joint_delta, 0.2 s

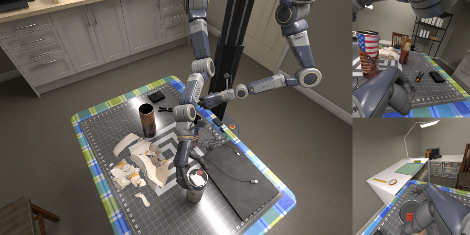R joints -19 50 35 44 3 -36 27, 764 -76 219, 37 64 -67, 87 -50 0, 84, tips 15 -4 124, 24 96 125, 6 96 125, -10 42 61, -22 40 55. L joints 44 38 -131 89 2 1 87, 255 -132 101, -40 -68 -62, -80 59 -13, 0, tips 21 -44 80, 18 -46 124, 6 -44 74, -10 -40 66, -22 -39 59. Torso joints 683. Camera 1061 -92 909, -62 -13 -77, -21 98 0

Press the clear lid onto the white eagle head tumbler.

R500501500501499499501499t500501500i500500500m500501500r500500502l501498503 Lt500500501i499499500m500500500r500500501l500500500
